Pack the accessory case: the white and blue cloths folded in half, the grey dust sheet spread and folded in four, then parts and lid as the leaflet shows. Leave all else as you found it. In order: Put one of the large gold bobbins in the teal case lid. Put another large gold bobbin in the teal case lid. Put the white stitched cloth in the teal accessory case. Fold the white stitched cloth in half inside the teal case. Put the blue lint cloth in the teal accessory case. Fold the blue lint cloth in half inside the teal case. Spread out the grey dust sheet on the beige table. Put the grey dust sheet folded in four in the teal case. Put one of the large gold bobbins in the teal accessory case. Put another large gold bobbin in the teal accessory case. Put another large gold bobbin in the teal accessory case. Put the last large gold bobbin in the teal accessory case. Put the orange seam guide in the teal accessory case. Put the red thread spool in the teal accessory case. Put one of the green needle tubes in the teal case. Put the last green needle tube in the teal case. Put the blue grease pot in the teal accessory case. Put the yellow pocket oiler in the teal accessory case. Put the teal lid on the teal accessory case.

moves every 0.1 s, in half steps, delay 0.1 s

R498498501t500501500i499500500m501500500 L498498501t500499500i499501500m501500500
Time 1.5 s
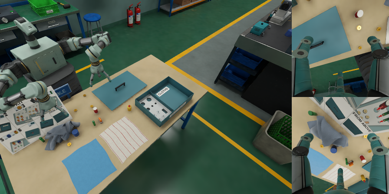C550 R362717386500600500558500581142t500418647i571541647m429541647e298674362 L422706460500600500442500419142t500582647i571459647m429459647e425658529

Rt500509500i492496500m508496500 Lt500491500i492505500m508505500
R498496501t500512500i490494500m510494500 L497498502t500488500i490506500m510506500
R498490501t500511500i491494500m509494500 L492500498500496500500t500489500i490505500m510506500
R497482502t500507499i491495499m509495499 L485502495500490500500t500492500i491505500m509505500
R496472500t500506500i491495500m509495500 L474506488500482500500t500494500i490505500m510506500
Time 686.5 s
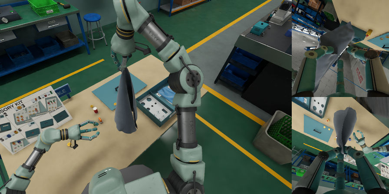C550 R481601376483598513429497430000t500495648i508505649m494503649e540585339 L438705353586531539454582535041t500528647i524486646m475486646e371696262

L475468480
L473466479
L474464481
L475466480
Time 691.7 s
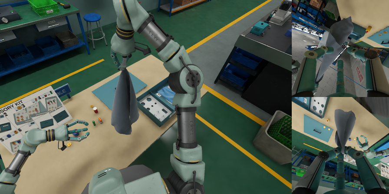C550 R481601376483598513429497430000t500495648i508505649m494504649e540585339 L428694347587531540455582535041t500528647i524486646m475486646e365690256

hold
hold
hold
hold
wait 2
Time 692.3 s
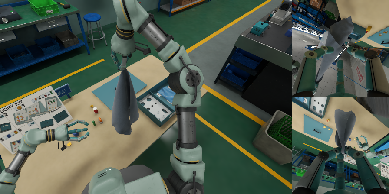C550 R481601376483598513429497430000t500495648i508505649m494504649e540585339 L428694347587531540455582535041t500528647i524486646m475486646e365690256

hold
hold
hold
hold
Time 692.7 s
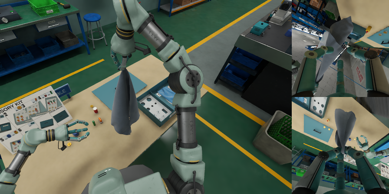C550 R481601376483598513429497430000t500495648i508505649m494504649e540585339 L428694347587531540455582535041t500528647i524486646m475486646e365690256

hold
hold
hold
hold
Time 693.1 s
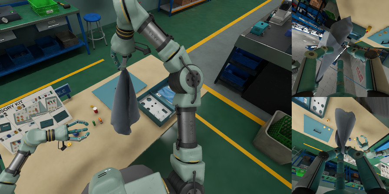C550 R481601376483598513429497430000t500495648i508505649m494504649e540585339 L428694347587531540455582535041t500528647i524486646m475486646e365690256

hold
hold
hold
hold
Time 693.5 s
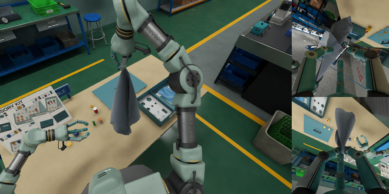C550 R481601376483598513429497430000t500495648i508505649m494504649e540585339 L428694347587531540455582535041t500528647i524486646m475486646e365690256

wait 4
R505498497498502501500 L503496498503502501500
hold
R505498497498506501500 L504498500506502501500
R503498498499508503500 L506498498507502503500
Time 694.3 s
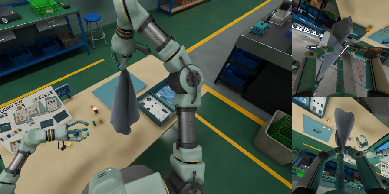C550 R481601375483598512429497430000t500495648i508505649m494504649e540585339 L428694347587530539455582536041t500528647i524486646m475486646e365690256

R503498498499512503500 L507500500509504504500
R503498498499514503500 L509500499512504504500
R503498498497518502500 L510500501516506506500
R503498498497522502500 L512500500519506507500
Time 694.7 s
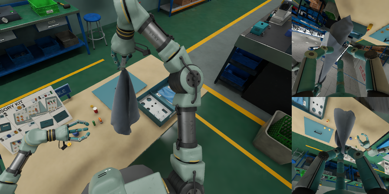C550 R481601376483598513424495435000t500495648i508505649m494504649e540585339 L429695347587530539455579541041t500528647i524486646m475486646e365690256

R503498498495524503500 L513500501521508508500
R505498497495524503500 L513502501523508509500
R505498497495526503500 L511502502523508509500e512516511
R505498497495526503500 L511500502523508509500
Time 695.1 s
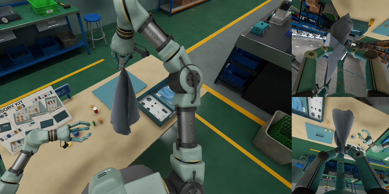C550 R481601376483598513416492446000t500495648i508505649m494504649e540585339 L431695348588529539453571553041t500528647i524486646m475486646e366692257

R503498498495526503500e495500496 L513500501524508508500
R502498496495526503500 L513500501524508508500
R503498498496528505500 L513502501524508508500
R502498496496528505500 L513502501523508509500
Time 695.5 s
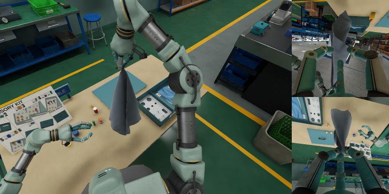C550 R481601376483598513409489460000t500495648i508505649m494504649e540585339 L432696348588527539453561564041t500528647i524486646m475486646e368694258

R503500498496528505500 L513502501523508509500
R503498498495526503500 L513502501523508509500
R505498497495526503500 L513500501524508508500
R505498497495526503500 L513500501524510508500
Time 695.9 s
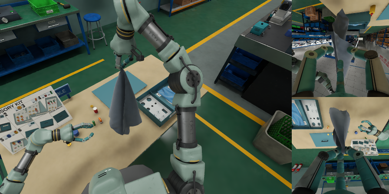C550 R481601376483598513404486476000t500495648i508505649m494504649e540585339 L434697349589526538454549574041t500528647i524486646m475486646e369695259

R505498497495526503500 L513500501524510508500
R503498498495528503500e494498499 L513502501523508509500
R503498498495528503500 L513502501523508509500
R502498496495528503500 L513502501523508509500
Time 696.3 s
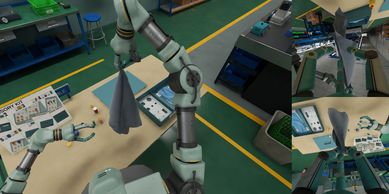C550 R481601376483598513402484491000t500495648i508506649m494504649e540586339 L436697349589525537456536582041t500528647i524486646m475486646e370696260

R502498496496528505500 L512500500524508508500
R503500498496528505500 L513502501524508508500
R503498498495526503500 L513502501523508509500
R503498498495526503500 L513502501521508508500
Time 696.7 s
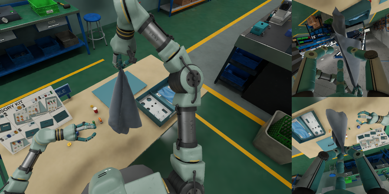C550 R481601376483598513402482508000t500495648i508505649m494504649e540585339 L437698350590524536459522588041t500528647i524486646m475486646e371697260

R503498498495526503500 L512500500521508508500
R503498498495526503500 L510500501521508508500
R505498497497522502500 L510500501519508507500
R505498497497520502500 L510500501516506506500
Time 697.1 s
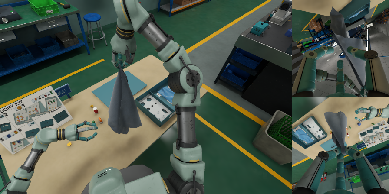C550 R481601376483598513405480523000t500495648i508505649m494504649e540586339 L439698350591524535462509592041t500528647i524486646m475486646e372698262

R502498496498516504500e495498496 L509500499513504506500
R502498496498512504500 L507498500510504505500
R502498496498508501500 L506498498507502503500
R505498497500506500500 L504496500506502501500
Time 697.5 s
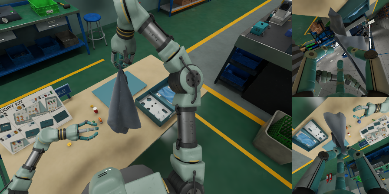C550 R481601376483598513407479532000t500495648i508505649m494504649e540585339 L440699350591524534465501594041t500528647i524486646m475486646e373699262

hold
L502498499
hold
hold
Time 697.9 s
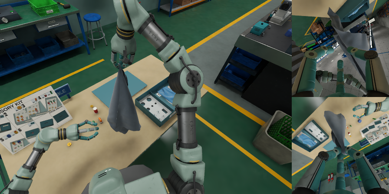C550 R481601376483598513408480534000t500495648i508505649m494504649e540585339 L440699351591523534465500594041t500528647i524486646m475486646e373699263

hold
hold
hold
hold
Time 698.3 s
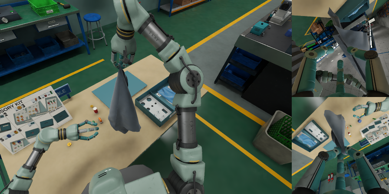C550 R481601376483598513408480534000t500495648i508505649m494504649e540585339 L440699351591523534465500594041t500528647i524486646m475486646e373699263

R505498497
hold
hold
hold
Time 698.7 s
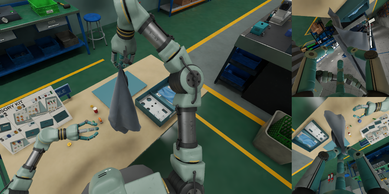C550 R481601376483598513408480534000t500495648i508505649m494504649e540585339 L440699351591523534465500594041t500528647i524486646m475486646e373699263

hold
hold
hold
hold
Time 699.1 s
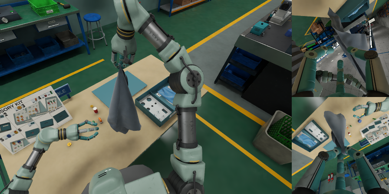C550 R481601375483598513408480534000t500495648i508505649m494504649e540585339 L440699351591523534465500594041t500528647i524486646m475486646e373699263

hold
hold
hold
hold
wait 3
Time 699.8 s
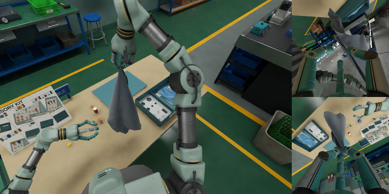C550 R481601375483598513408480534000t500495648i508505649m494504649e540585339 L440699351591523534465500594041t500528647i524486646m475486646e373699263

hold
hold
hold
hold
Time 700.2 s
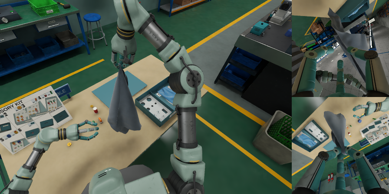C550 R481601375483598513408480534000t500495648i508505649m494504649e540585339 L440699351591523534465500594041t500528647i524486646m475486646e373699263

hold
hold
hold
hold
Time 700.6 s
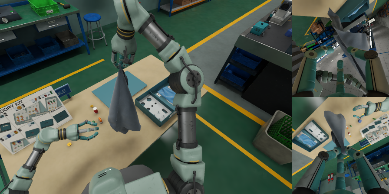C550 R481601375483598513408480534000t500495648i508505649m494504649e540585339 L440699351591523534465500594041t500528647i524486646m475486646e373699263

hold
hold
hold
hold
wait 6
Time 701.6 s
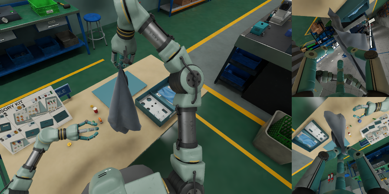C550 R481601375483598513408480534000t500495648i508505649m494504649e540585339 L440699351591523534465500594041t500528647i524486646m475486646e373699263

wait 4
L506498498
L515500498500496500500
L524502497500492500500
L537506495500486500500
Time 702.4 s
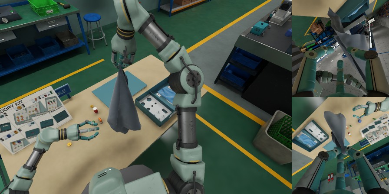C550 R481601376483598513408480534000t500495648i508505649m494504649e540585339 L441699351591523535464500593041t500528647i524486646m475486646e373700263

L546508494500482500500
L556508495500478500500
L558510494500478500500
L559508496500476500500
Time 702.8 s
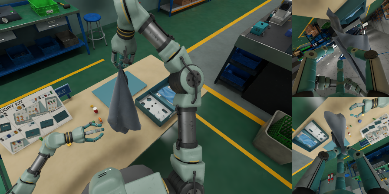C550 R481601375483598513408480534000t500495648i508505649m494504649e540585339 L448701350587524544455500589041t500528647i524486646m475486646e375703260

L559510496500476500500
L559508496500478500500
L554508496500480500500
L549506499500484500500
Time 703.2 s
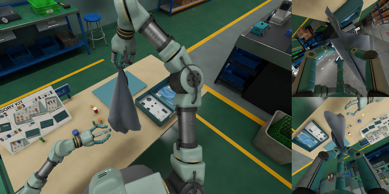C550 R481601375483598513408480534000t500495648i508505649m494504649e540585339 L457703350580524555443500582041t500528647i524486646m475486646e378707258

L542506502500488500500
L533504507
L527504509
L524504511
